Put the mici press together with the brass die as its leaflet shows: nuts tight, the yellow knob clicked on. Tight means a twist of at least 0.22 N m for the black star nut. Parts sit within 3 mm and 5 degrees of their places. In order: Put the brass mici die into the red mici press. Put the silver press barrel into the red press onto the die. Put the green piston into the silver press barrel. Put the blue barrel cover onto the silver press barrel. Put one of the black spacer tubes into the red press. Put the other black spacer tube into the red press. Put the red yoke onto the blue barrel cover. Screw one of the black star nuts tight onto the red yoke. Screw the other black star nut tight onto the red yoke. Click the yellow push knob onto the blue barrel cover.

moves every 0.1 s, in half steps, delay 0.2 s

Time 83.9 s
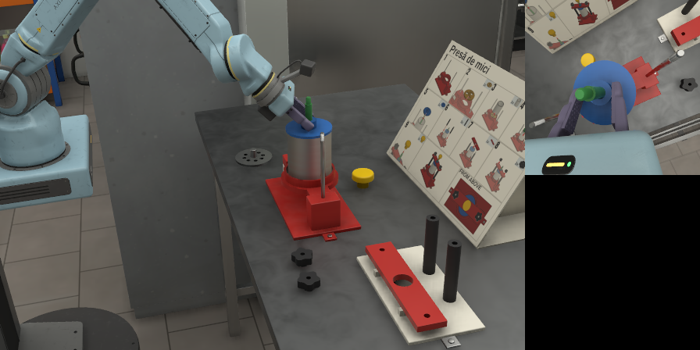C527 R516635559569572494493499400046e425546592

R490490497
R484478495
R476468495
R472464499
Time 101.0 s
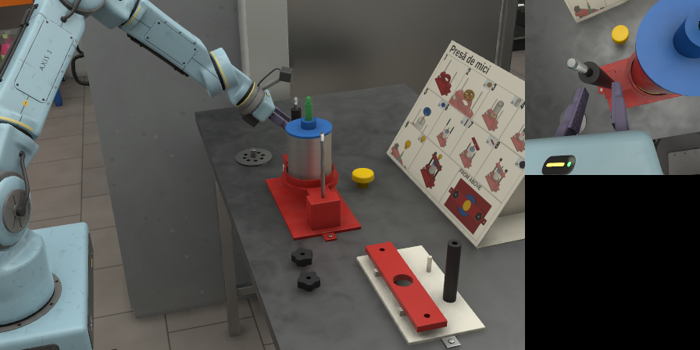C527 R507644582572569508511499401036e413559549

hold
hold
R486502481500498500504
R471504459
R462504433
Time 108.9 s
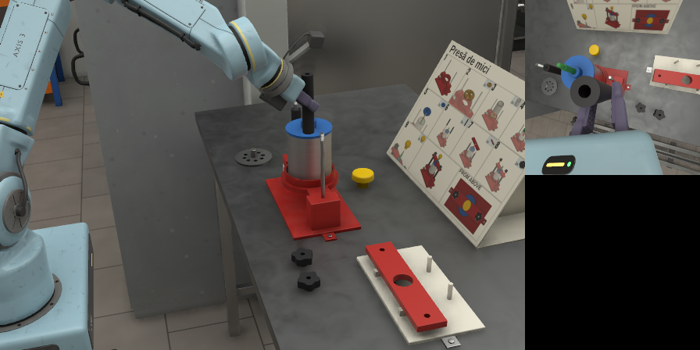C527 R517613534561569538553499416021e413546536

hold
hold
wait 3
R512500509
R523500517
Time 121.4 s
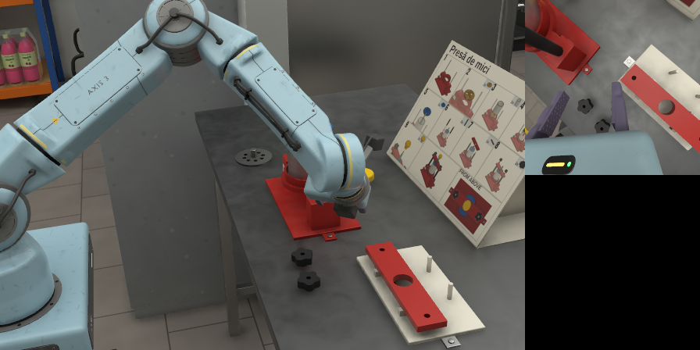C527 R537653505523577559593500463068e468573512

R547522449493464500500
R544522449494464499500
R543522447493464500500
R542522446492466499500
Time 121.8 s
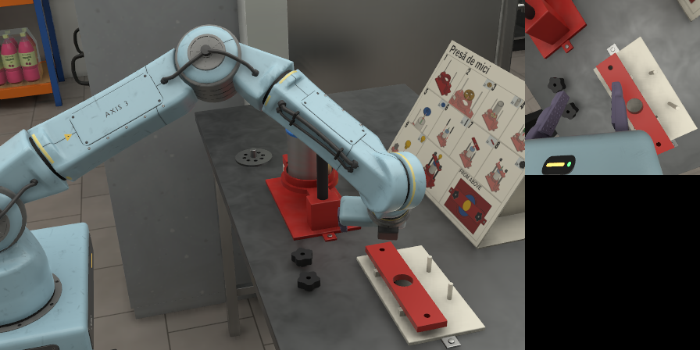C527 R547658495506581558599500489068e479585497

R539520448493468498500
R532516456496474498500
R523512467497482500500
R512504483497490500500
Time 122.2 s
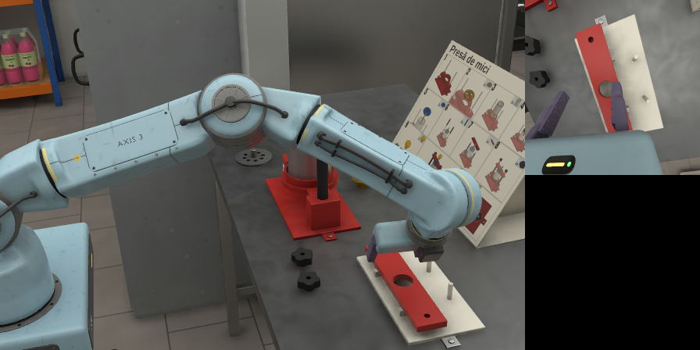C527 R555663483492584554599500514068e486599481

hold
R501500502
hold
hold
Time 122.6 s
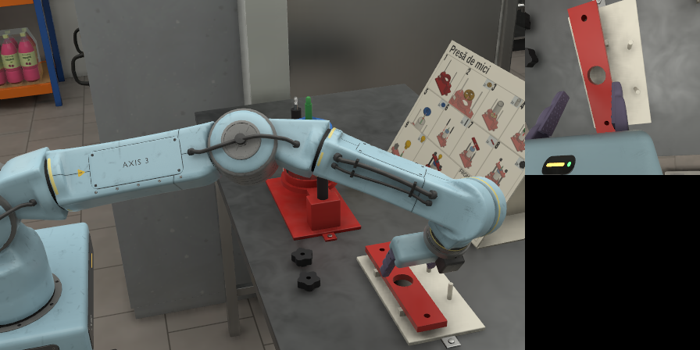C527 R557664480488585552598501521068e487604477

hold
R498516507
R494534515
R491542522
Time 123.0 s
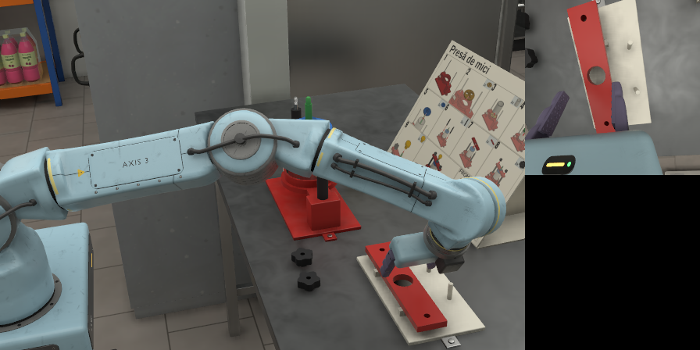C527 R558665480489585552598500521068e487604477

R492540519
R492534513
R492524509
R495510506
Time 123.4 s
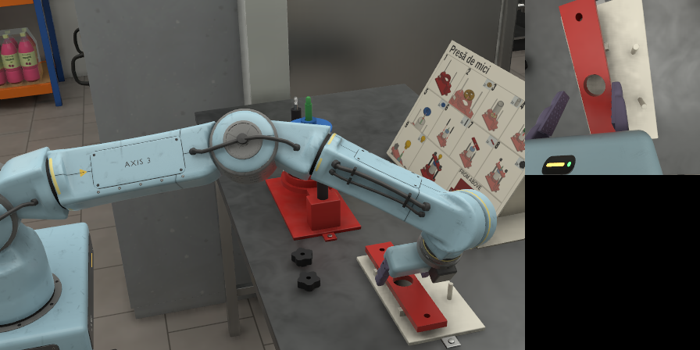C527 R556673484489585552598500521068e487606481

hold
hold
R499500498500500500460
R499500498500500500460
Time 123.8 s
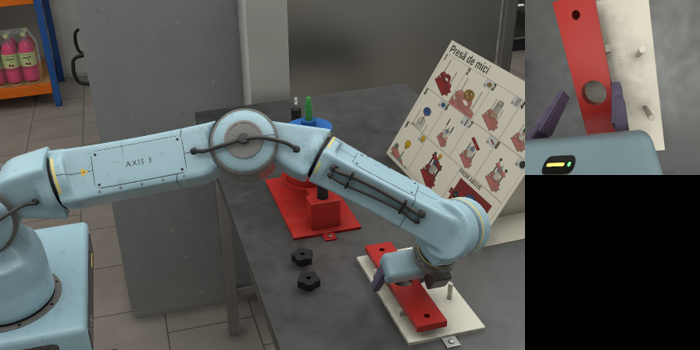C527 R555675485489585552598500521068e487606482

R500500500500500500460
R500500500500500500460
R500500500500500500490
R500500500500500500490
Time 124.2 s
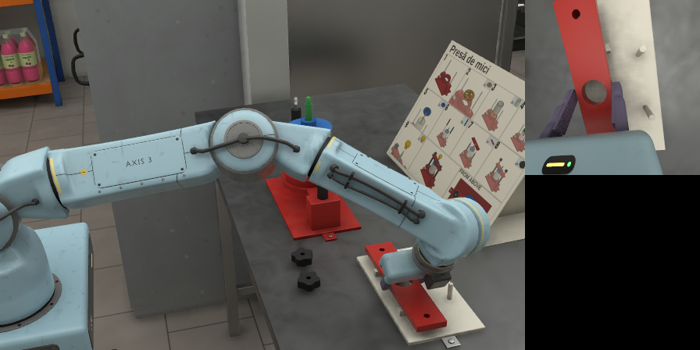C527 R555675485489585552598500521050e487606482

R500500500500500500490
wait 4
R500478500e498490507
R500452503e496474508
R496422508e490452513
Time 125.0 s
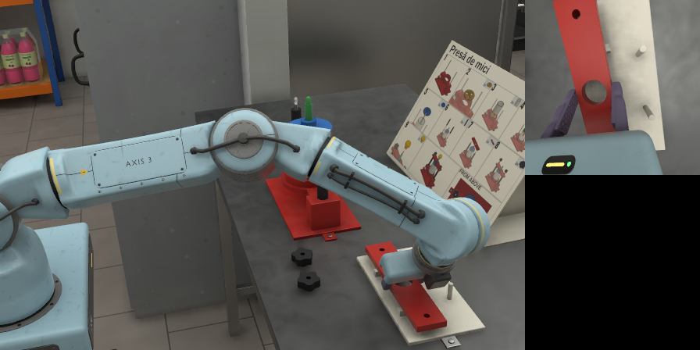C527 R555675485489585552598500521050e487605483

R489406516
R480404533
R471406547
R468410554
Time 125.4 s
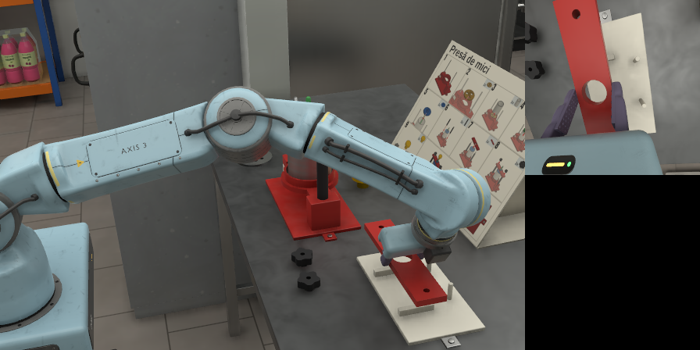C527 R553658488489585552598500521050e483592488

R467412555
R465412554
R463410558
R462412559e453442541
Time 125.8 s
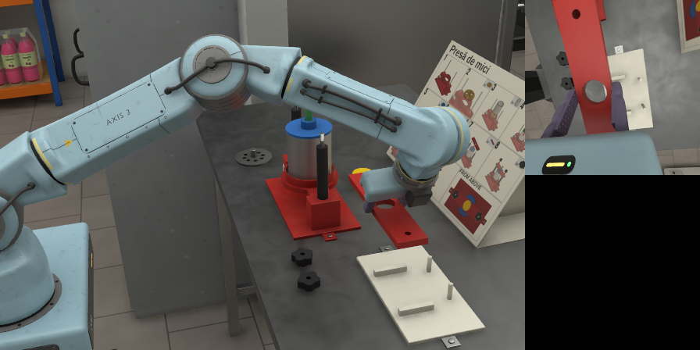C527 R546639499489585552598500520050e475575497

R461418557e453448541
R456420561
R451422565500498500500
R449440571
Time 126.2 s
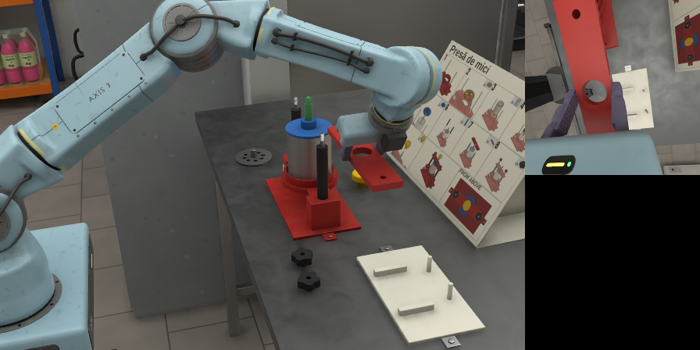C527 R538621512489585552598500520050e463562506

R448458580
R445478587
R446494594
R448508597500500503500e451494557
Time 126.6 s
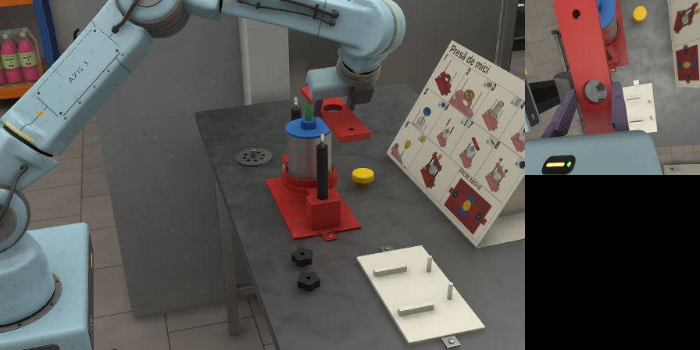C527 R527609528489585552598499521050e451553515

R451516595e456502558
R454522592e460506553
R457524585501498502500e463508548
R468520564e474508535
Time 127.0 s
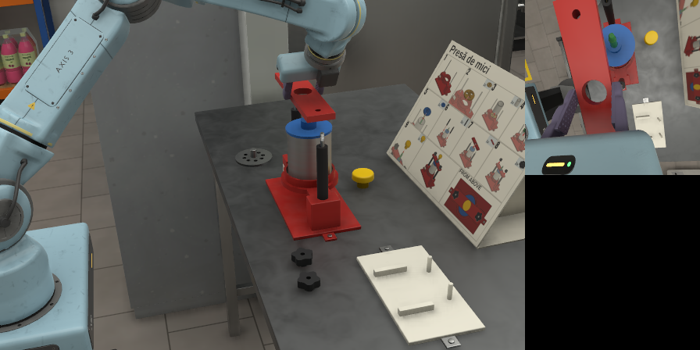C527 R516612549489585551598500521050e440553527

R480514540e483506520
R490506520
R494504515
hold
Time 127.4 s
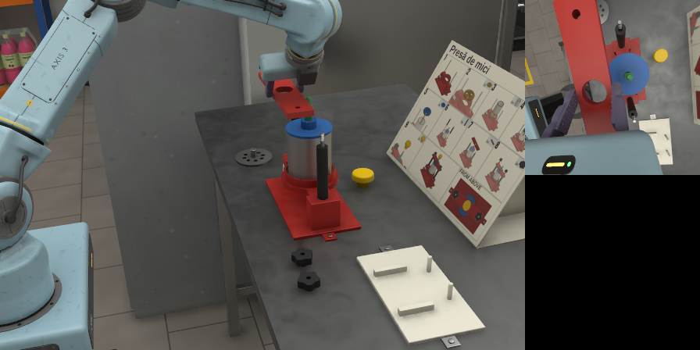C527 R510616561488585552598501521050e436554532

R497500502
hold
hold
hold
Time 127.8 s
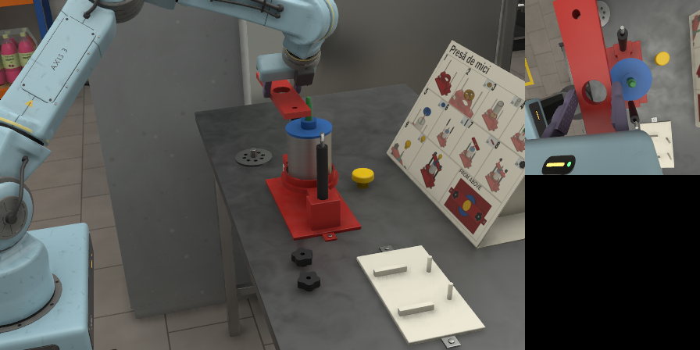C527 R509617563488585552598501521050e435555533

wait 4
R517498502500502500500
R536500505
R548502507
R548502507
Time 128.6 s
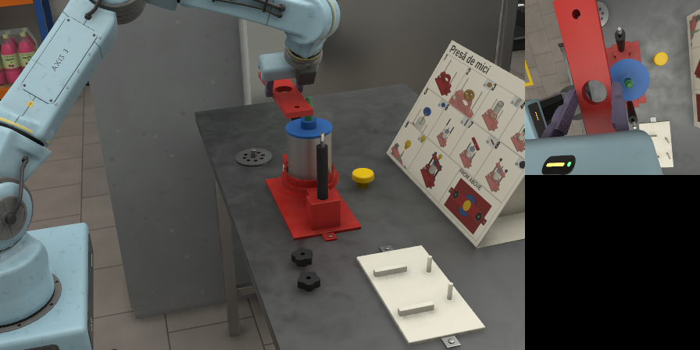C527 R513617563489585552598501521050e439557533

R538506507500500497500
R529516505
R515524504
R504532499
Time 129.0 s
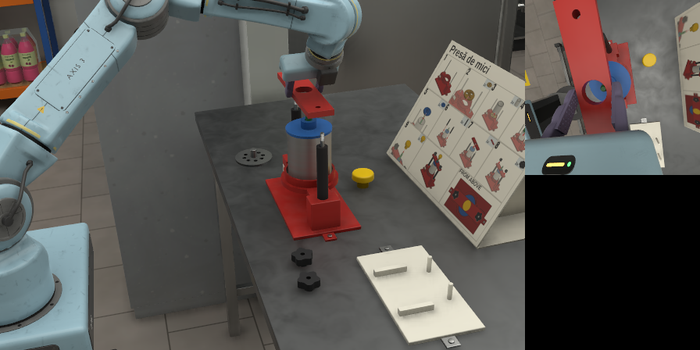C527 R521619565489585551598500521050e446563532

R499532498
R498530501
R500526500
R499520498
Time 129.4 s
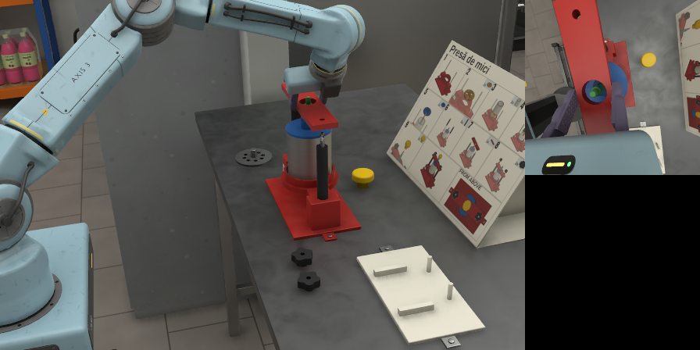C527 R522626565490585552598499521050e447566534

R499514498
R500516500
R500516500
R500518497
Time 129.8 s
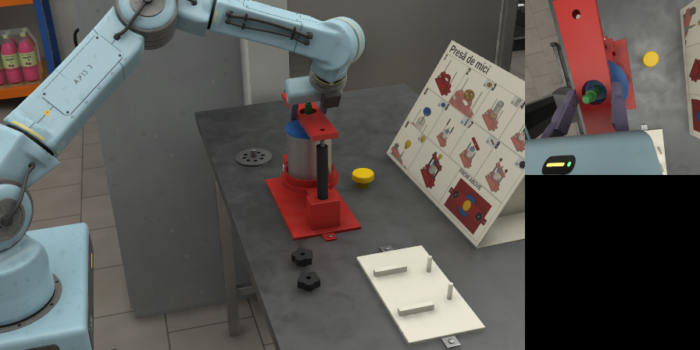C527 R522630565490585552598499521050e448567535

R500518497e502512509
R500514500
R498508501
hold
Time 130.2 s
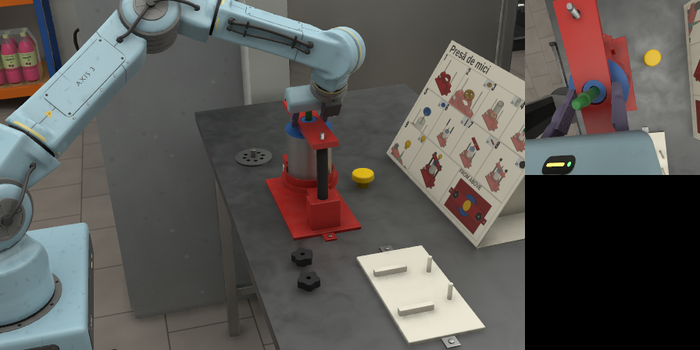C527 R522634565490585552598499521050e448570536

hold
hold
R500500500500500500514
hold
hold
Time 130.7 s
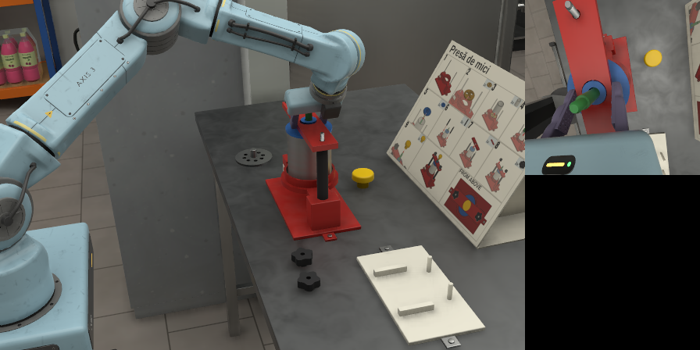C527 R522635565490585552598499521050e448570536

hold
R502498499
R505488494
R509474488
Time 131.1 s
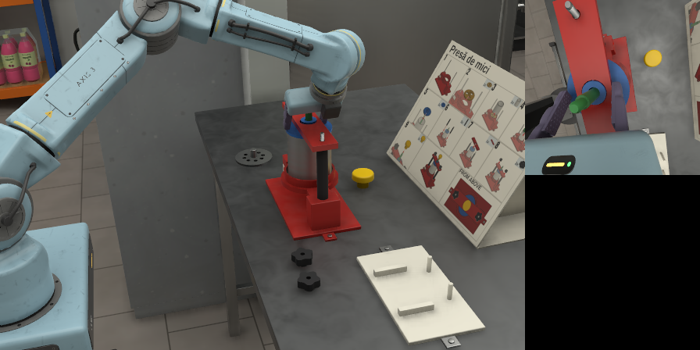C527 R522635565490585552598499521064e449570536

R510464483
R507462482
R503476488
hold
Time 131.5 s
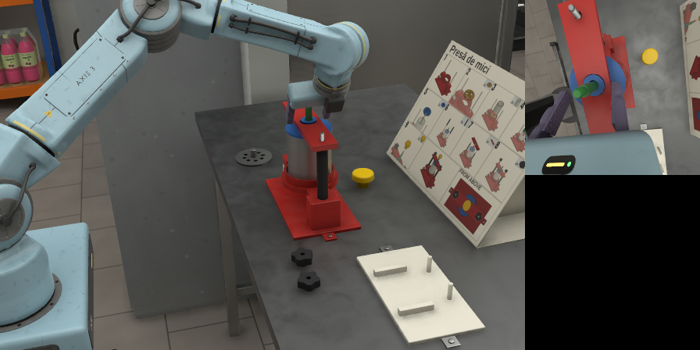C527 R524629562490585552598499521064e449567533

hold
hold
R496492481496484498491
R490482460490466497500
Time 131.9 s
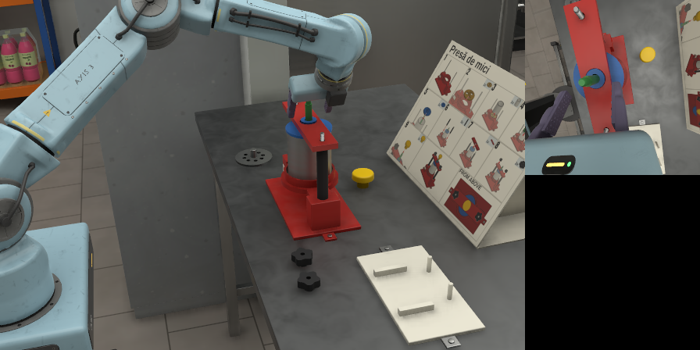C527 R524627561489585552598499521064e449566532

R486476438489448496500
R480480427488434494500
R478488421486428491500
R475494421486426488500
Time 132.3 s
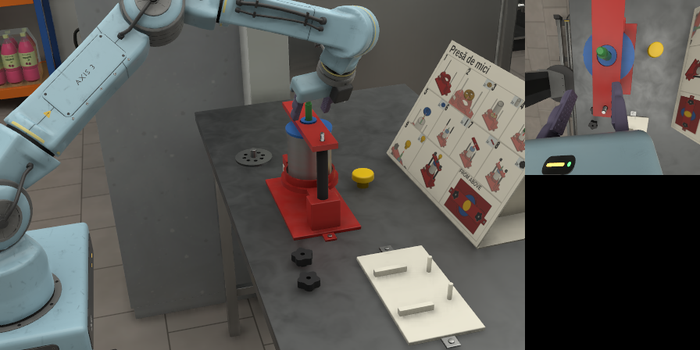C527 R521623549476589539584499554055e453563524

R474506427489426488500e493478480
R474520429490424487500
R472534436491424484500
R471544442495426484500
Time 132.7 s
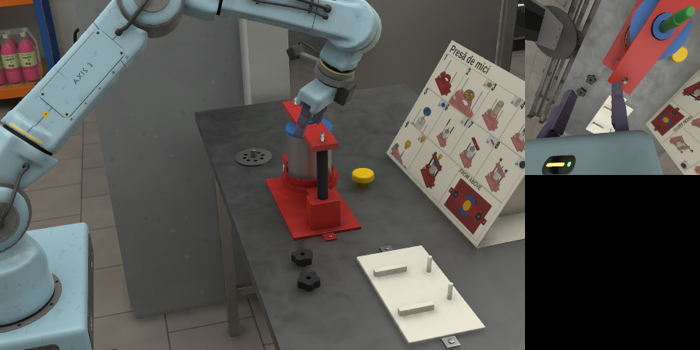C527 R516624533469594515542499591055e452557519

R469560449497424482500
R469572456498426481500
R470580460501426482500
R472582463502426483500
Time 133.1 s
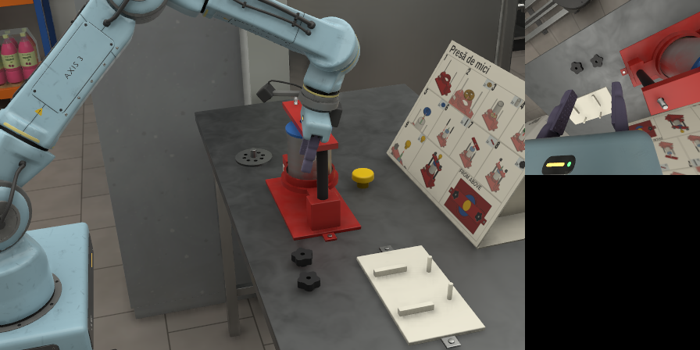C527 R509636521478598498487499599055e447551517

R477584470505428484500e497494492
R478586474508426484500
R483584480510430487500
R488582487512434489500
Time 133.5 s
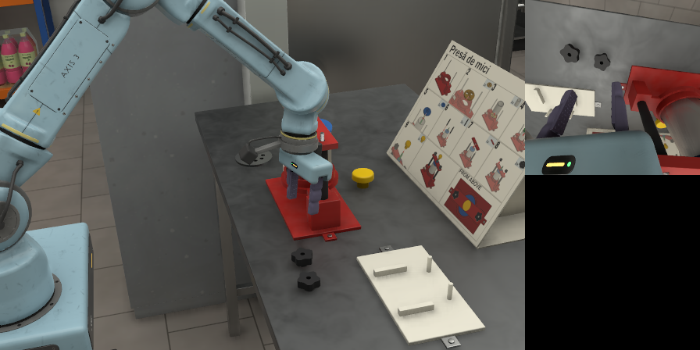C527 R504654514492600494436499577055e447550515

R492566493508448491500
R496546498505462494500
R500526500505480496500
hold
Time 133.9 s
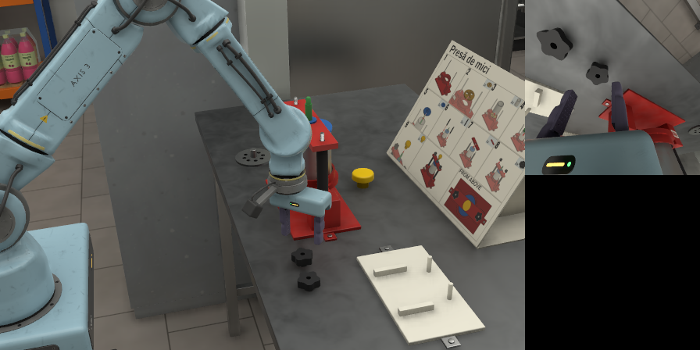C527 R502669513499600499411500545055e453553508

hold
hold
R500500500
hold
hold
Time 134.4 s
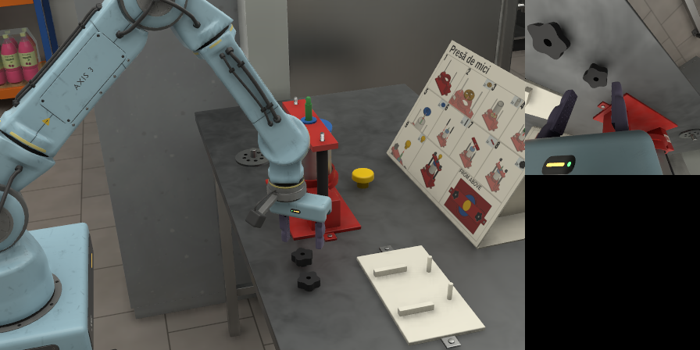C527 R502670513500600500410500543055e454553507

R502514499
R503530498
R506536498
R507532500
R506528498
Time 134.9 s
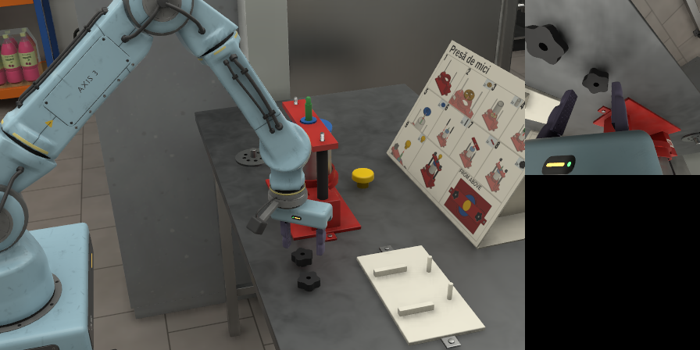C527 R503675512500600500410500543055e457556507

R505520496
R503510498
hold
hold
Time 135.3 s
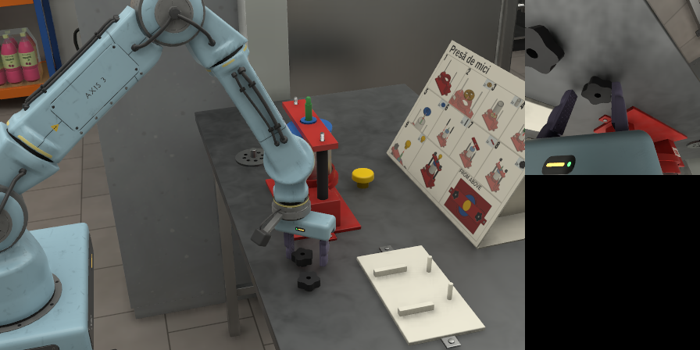C527 R504680512500600500410500543055e460560507

R500500500500500500460
R500500500500500500460
R500500500500500500460
R500500500500500500460
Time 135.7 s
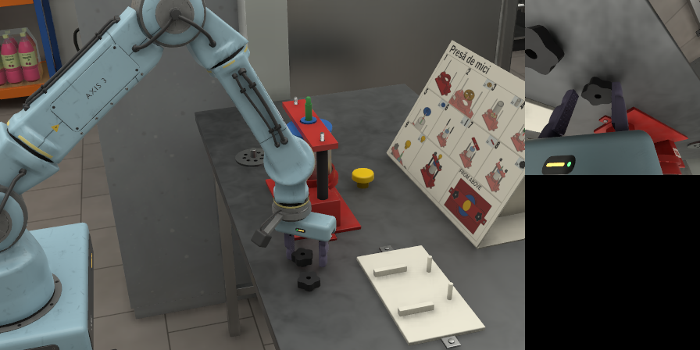C527 R504680512500600500410500543043e460560507

R500500500500500500490
R500500500500500500490
R500500500500500500490
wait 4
R500476500
R498450501500498500500
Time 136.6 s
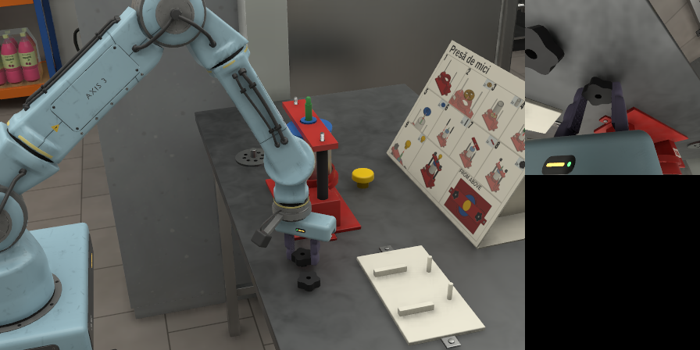C527 R504680512500600500410500543036e460560507

R493422508500486500500
R489410516498472501500e448444497
R483402528500456500500e441444495
R480402540500442500500e442446486
